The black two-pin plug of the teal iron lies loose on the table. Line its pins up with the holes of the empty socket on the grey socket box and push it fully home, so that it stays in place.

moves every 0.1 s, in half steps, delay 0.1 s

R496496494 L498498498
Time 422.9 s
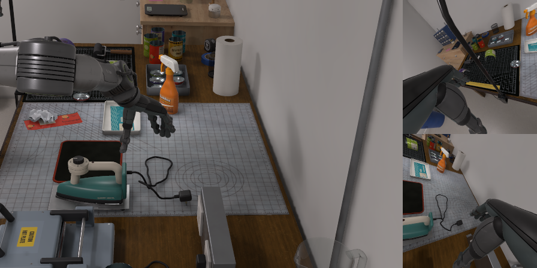C529 R473710614500600500564500577114t518487647i525624648m505625649r485625645l467623622e434619519 L306701822500600500436500424114t518513647i525376648m505376649r485375645l467377622e228693763

R496492494e500500498 L498494498
R496482494e500490498 L498484498e506488500
R496468496e500478498 L498470500e506474500
R496452494e500436512 L498454500e506460502
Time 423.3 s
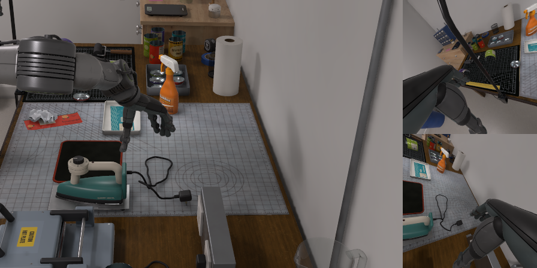C529 R473708614500600500564500577114t518487647i525624648m505625649r485625645l467623622e434617519 L306699822500600500436500424114t518513647i525376648m505376649r485375645l467377622e229691763

R496438494e501406524 L496440500e506446502
R496428494e501400522 L496432498e506438504
R494426496e499416514 L496432498e506438502
R494430494e500430506 L498436498e506440502
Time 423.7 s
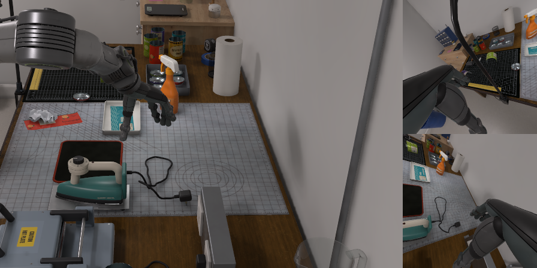C529 R473698614500600499564501577114t518487647i525624648m505625649r485625645l467623622e434603522 L306689823500600500436500423114t518513647i525376648m505376649r485375645l467377622e229681764

R494432492e500436504 L498436498e506442500
R496434492e500436502 L498436498e506442502
R496432492e500436502 L498436498e506442502
R496434492e500436502 L498438500e506442500
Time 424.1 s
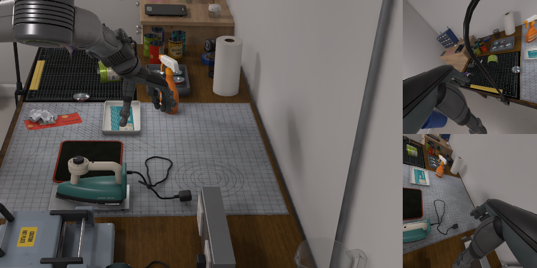C529 R473688614500600499564501577114t518487647i525624648m505625649r485625645l467623622e434593522 L306679822500600500436500423114t518513647i525376648m505376649r485375645l467377622e229671764

R494434492e500438502 L498438500e506442500
R494434492e500438502 L498440500e506442500
R494436492e500440500 L498442498e506444500
R496444492e501470484 L498448498e504448496
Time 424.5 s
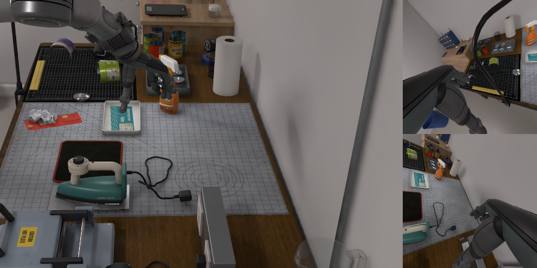C529 R473679614500600499564501577114t518487647i525624648m505625649r485625645l467623622e434585522 L306671823500600500436500424114t518513647i525376648m505376649r485375645l467377622e229663764

R496458492e499502474 L498462498e504460496
R496474492e499514478 L498478498
hold
hold
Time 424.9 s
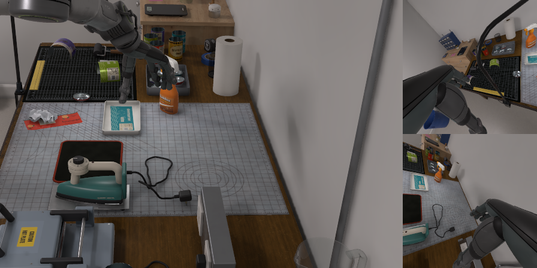C529 R473673614500600500564500577114t518487647i525624648m505625649r485625645l467623622e434582519 L306665822500600500436500424114t518513647i525376648m505376649r485375645l467377622e229656763

L496496500
L496496500
hold
hold
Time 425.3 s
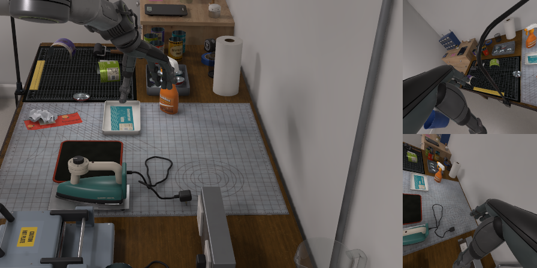C529 R473673614500600500564500577114t518487647i525624648m505625649r485625645l467623622e434583519 L306665823500600500436500423114t518513647i525376648m505376649r485375645l467377622e228656763

R500510498508498498500t500503501i500497501m500497500r500497500l500498501
R504526504516496499500t500507501i500493501m500493500r500493500l500495503
R510542510524492497500t500510501i500490501m500490500r500490500l500493504
R513554515526490495500t500510500i500490500m500489500r500490500l500494503
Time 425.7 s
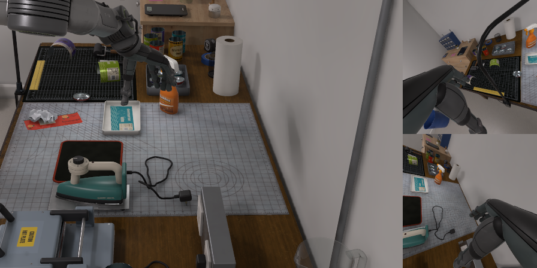C529 R473675615500600505563496577108t518493648i525618650m505619649r485620645l467619624e434588516 L306665823500600500436500424114t518513647i525376648m505376649r485375645l467377622e228656763

R513562518526490493500t500510500i500491499m500490500r500490500l501493503
R513570524524488489500t500510500i500491500m500490500r500490500l500493503
R513576528523486485500t500510500i500490500m500490500r500489500l500492502
R515582533521486483500t500511500i500490500m500489500r500489500l500492501
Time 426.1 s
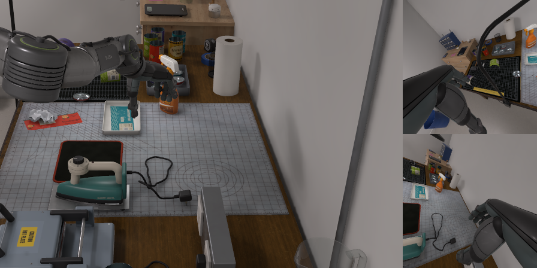C529 R477688620504598520557481580079t518507648i525604650m505604649r485604645l467607630e429624509 L306665822500600500436500424114t518513647i525376648m505376649r485375645l467377622e229656763

R515590537515486479500t500503500i500499500m500499500r500495500
R515598539511484472500t500498500i500500499m500499500r500499500l500497500
R514610543505482468500t500499500i500498500m500497500r500498500l500498500
R514622545499480462500t500503500i500495500m500495500l500497500
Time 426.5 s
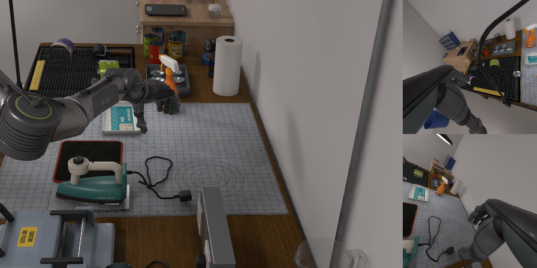C529 R480701625513595528547469583072t518510648i525600649m505601649r485599645l467601630e424647512 L306665822500600500436500423114t518513647i525376648m505376649r485375645l467377622e229656763

R514632551494478456500l500498500
R514640551486476451500t500504500
R516640549478474449500t500510499i500495499m500497499
R516638545470472449500t500499500i500499500m500499500
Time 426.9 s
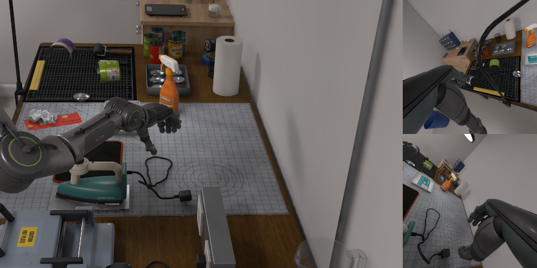C529 R485726634535590526525464590061t518517648i525595649m505596649r485597645l467599630e411682528 L306665822500600500436500424114t518513647i525376648m505376649r485375645l467377622e229656763

R517632539466472449500t500499500i500501500
R517624531462470451500
R517612525462470455500
R515596517463472461500
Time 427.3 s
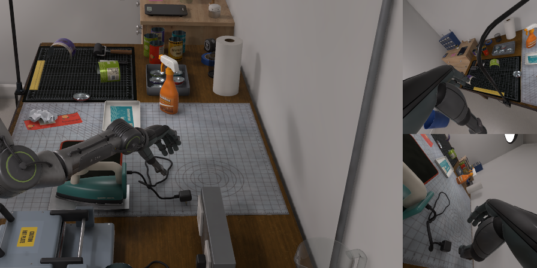C529 R489746640556582516502480598062t518516648i525595649m505595649r485597645l467599630e404695544 L306665823500600500436500423114t518513647i525376648m505376649r485375645l467377622e228656763

R514578513467476467500
R512560506473482475500
R508542504481486483500
R504524500488492490500
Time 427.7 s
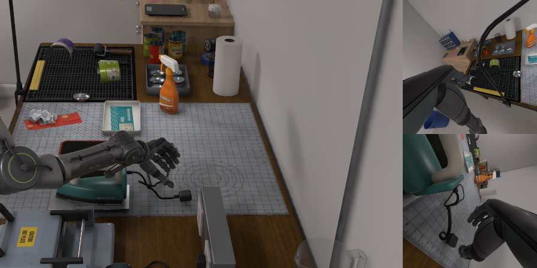C529 R492758641567574510488497599062t518516648i525596649m505595649r485597645l467599630e402700553 L306665823500600500436500423114t518513647i525376648m505376649r485375645l467377622e228656763

hold
hold
R500498498
hold
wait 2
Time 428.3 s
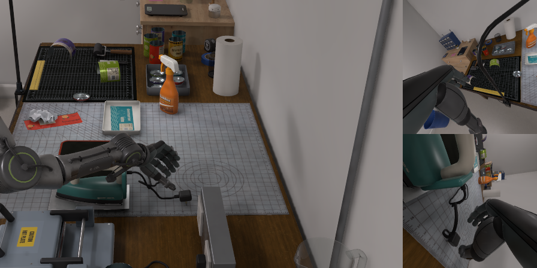C529 R492759641568572510486500599062t518516648i525596649m505595649r485597645l467599630e402700554 L306665823500600500436500423114t518513647i525376648m505376649r485375645l467377622e228656763

hold
R500496496
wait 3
R508512498500500502500t500501500i500499500m500499500r500499500l500499500
R520528501t500504500i500496500m500496500r500496500l500496500
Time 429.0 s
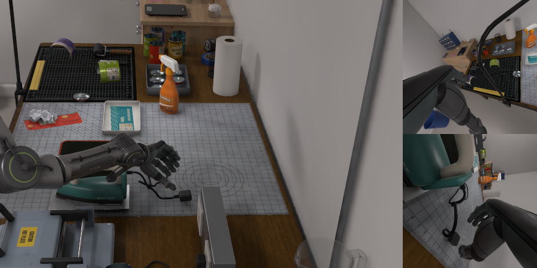C529 R492759641568573510486500599062t518516648i525596649m505595649r485597645l467599630e402700554 L306665823500600500436500424114t518513647i525376648m505376649r485375645l467377622e228656763

R534546501498498504500i500498500m500499500r500495500l500495500
R542556504498498506500t501514498i500493499m500497499r500496500
R544552504t500502500i500498500m500498500
R538546503t500505499i500496500m500497500
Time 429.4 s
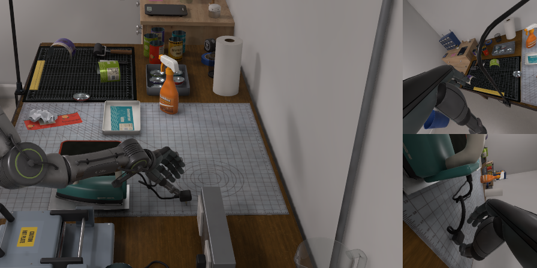C529 R498766642566574509486500599048t519525647i525590649m505592649r485592645l467594630e407699561 L306665823500600500436500423114t518513647i525376648m505376649r485375645l467377622e228656763

R528534501500500502500t499495501i500501501m500499501
R520524501
R512512500
hold
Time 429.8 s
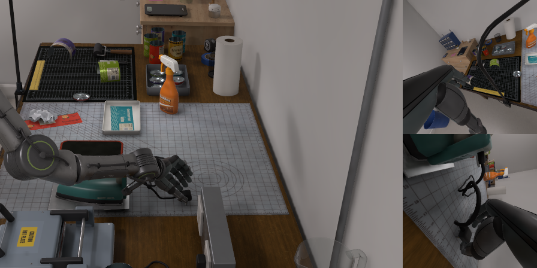C529 R503772642565575510485500599051t518521648i525590649m505591649r485592645l467594630e411698567 L306665823500600500436500424114t518513647i525376648m505376649r485375645l467377622e228656763

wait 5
R498498500
hold
hold
Rt500504500i500496500m500496500r500496500l500496500
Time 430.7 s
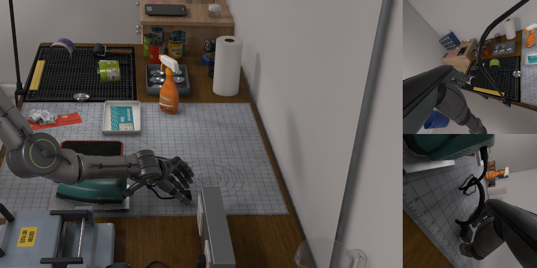C529 R503773642565575509485500599052t518521648i525590650m505591650r485592645l467594630e411698567 L306665823500600500436500423114t518513647i525376648m505376649r485375645l467377622e228656763

Rt500506500i500494500m500494500r500495500l500495500
Ri500494500m500494500r500495500l500495500
Rt500505500i500494500m500494500r500495500l500495500
Rt500505500i500494500m500494500r500495500l500495500
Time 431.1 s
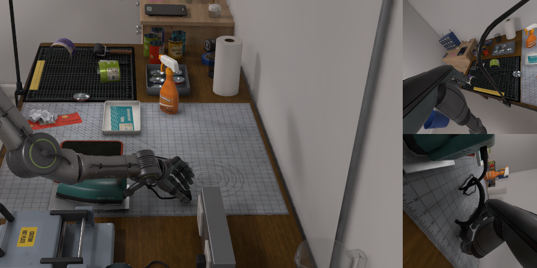C529 R503773642565575509486500599040t518526648i525584650m505584650r485586645l467588630e411698567 L306665823500600500436500424114t518513647i525376648m505376649r485375645l467377622e228656763

Rt500505500i500494500m500494500r500495500l500495500
Rt500505500i500494500m500494500r500495500l500495500
Rt500501499i500498499m500499499r500495500l500495500
Rt501513497i500493498m500497498r500493500l500493500
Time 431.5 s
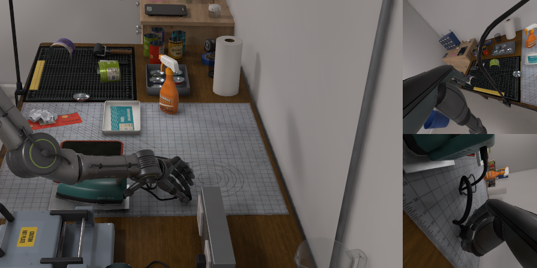C529 R503773642565575509485500599031t518529649i525578650m505578650r485580645l467581630e411698567 L306665823500600500436500424114t518513647i525376648m505376649r485375645l467377622e228656763

Rt502525492i500488496m500494497r500494500
Rt503533489i499483495m500491497
hold
Ri499482494m500490497
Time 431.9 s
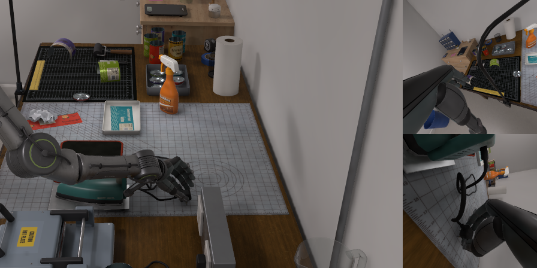C529 R503773642565575509486500599028t518533647i525578649m505579649r485573645l467575630e411698567 L306665823500600500436500424114t518513647i525376648m505376649r485375645l467377622e228656763

hold
R498490498504502500500t502529490
R496480498510504498500
R492462494518510497500
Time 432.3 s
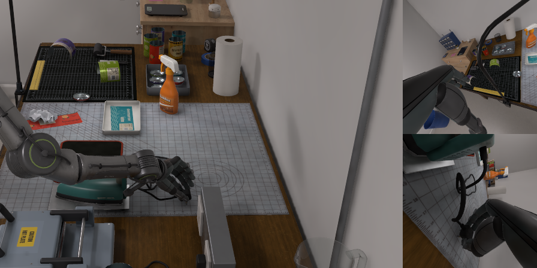C529 R503772642565575510486498599028t518533647i525579649m504579649r485573645l467575630e410698566 L306665823500600500436500424114t518513647i525376648m505376649r485375645l467377622e228656763

R488444492528518497500
R485428485540526499500
R483414481552532502500
R481410473560538506500
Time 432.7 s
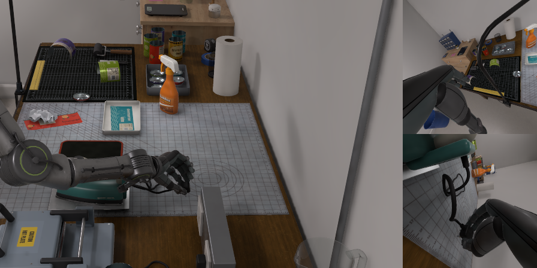C529 R501762641568572516499479598028t518533647i525579649m504579649r485573645l467575630e405699557 L306665823500600500436500424114t518513647i525376648m505376649r485375645l467377622e228656763

R479412467562540510500
R479420463564542514500
R481428459561542518500
R484438457561544520500
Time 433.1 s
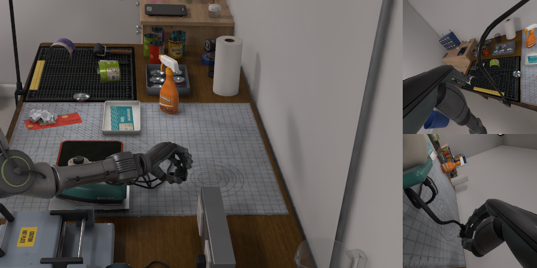C529 R499750637567570524519452585028t518533647i525578649m504579649r485573645l467575630e399700548 L306665823500600500436500423114t518513647i525376648m505376649r485375645l467377622e228656763

R484446453561544520500
R484456451561544522500
R486466449561544522500
R488474450559544524500
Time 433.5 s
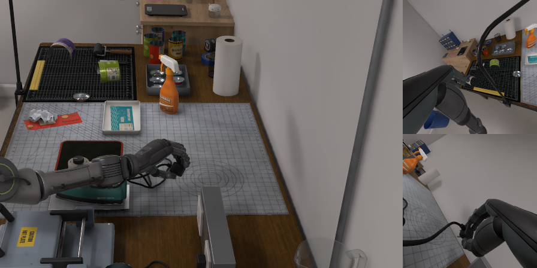C529 R496742630566568532544431557028t518533647i525578649m504579649r485573645l467575630e392700541 L306665823500600500436500424114t518513647i525376648m505376649r485375645l467377622e228656763

R488482450559544524500
R490488448559544524500
R492494448559546522500
R492502448557546522500
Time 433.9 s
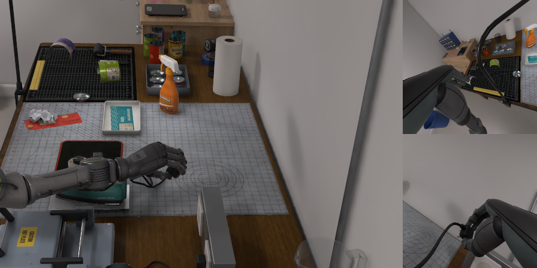C529 R495739622565565539564425519028t518533647i525578649m504579649r485573645l467575630e386702538 L306665823500600500436500424114t518513647i525376648m505376649r485375645l467377622e228656763

R494508448557548522500
R496512450557548522500
R496518452555550522500
R498522454555550522500
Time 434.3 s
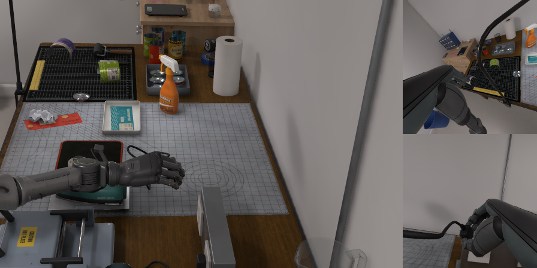C529 R494740613568560542572437473028t517533647i525578649m504579649r485573645l467575630e379704539 L306665823500600500436500423114t518513647i525376648m505376649r485375645l467377622e229656763

R500526456553552520500
R502532458553554520500
R503536462551556518500
R505542466549558518500
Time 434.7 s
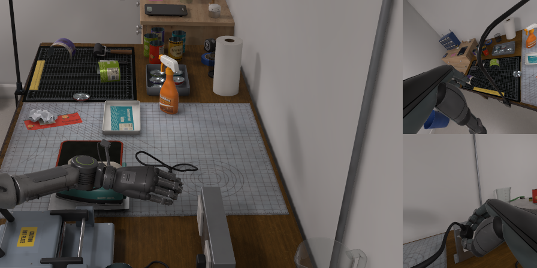C529 R494744607573556540567455440028t517533647i525578649m504579649r485573645l467575630e378706543 L306665823500600500436500423114t518513647i525376648m505376649r485375645l467377622e229656763

R509544470547558518500
R513548476545560516500
R517552481541564516500
R518552487535562515500
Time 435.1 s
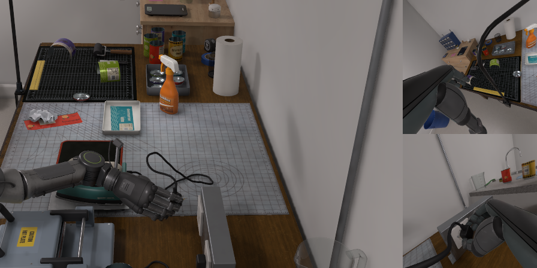C529 R497752601580553527541484410028t517533647i525578649m504579649r485573645l467575630e382709555 L306665823500600500436500424114t518513647i525376648m505376649r485375645l467377622e229656763

R518548493527558515500
R516540499520548513500
R512530502512538510500
R508520502508526508500m501489496
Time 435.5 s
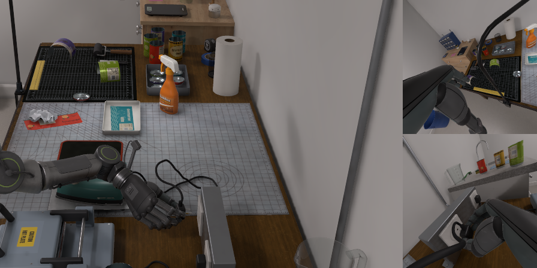C529 R499759599582555513517498402028t517533647i525578649m504579649r485573645l467575630e388709565 L306665823500600500436500424114t518513647i525376648m505376649r485375645l467377622e228656763

hold
hold
hold
hold
